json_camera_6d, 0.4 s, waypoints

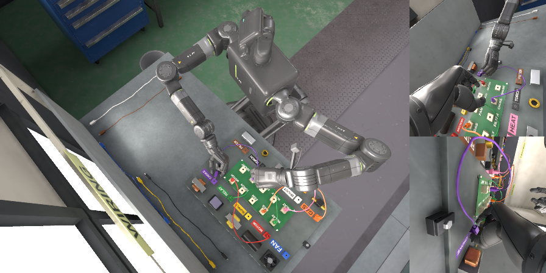R 58 169 1142, -22 92 34, 96 27 -11, 15, tips 15 25 124, 15 68 125, 6 43 74, -10 40 66, -22 39 59. L 220 147 972, 3 17 99, 100 4 -4, 16, tips 15 -25 124, 15 -69 125, 6 -43 74, -10 -40 66, -21 -39 60. Base. Camera 1169, -1 -33 -94
{"right": {"position": [0.058, 0.169, 1.142], "rotation": [0.189, -0.298, 0.936, 0.957, 0.269, -0.107], "gripper": 0.015, "thumb": [0.015, 0.025, 0.124], "index": [0.015, 0.068, 0.125], "middle": [0.006, 0.043, 0.074], "ring": [-0.010, 0.040, 0.066], "little": [-0.022, 0.039, 0.059]}, "left": {"position": [0.220, 0.147, 0.972], "rotation": [0.050, -0.985, 0.167, 0.998, 0.044, -0.039], "gripper": 0.016, "thumb": [0.015, -0.025, 0.124], "index": [0.015, -0.069, 0.125], "middle": [0.006, -0.043, 0.074], "ring": [-0.010, -0.040, 0.066], "little": [-0.021, -0.039, 0.060]}, "base": [0.000, 0.000, 0.000]}

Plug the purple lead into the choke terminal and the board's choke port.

{"right": {"position": [0.058, 0.169, 1.142], "rotation": [0.189, -0.298, 0.936, 0.957, 0.269, -0.108], "gripper": 0.009, "thumb": [0.015, 0.030, 0.124], "index": [0.015, 0.063, 0.125], "middle": [0.006, 0.044, 0.074], "ring": [-0.010, 0.040, 0.066], "little": [-0.021, 0.039, 0.059]}, "left": {"position": [0.221, 0.147, 0.971], "rotation": [0.050, -0.985, 0.167, 0.998, 0.044, -0.038], "gripper": 0.016, "thumb": [0.015, -0.025, 0.124], "index": [0.015, -0.068, 0.125], "middle": [0.006, -0.043, 0.074], "ring": [-0.010, -0.041, 0.066], "little": [-0.021, -0.039, 0.059]}, "base": [0.000, 0.000, 0.000]}
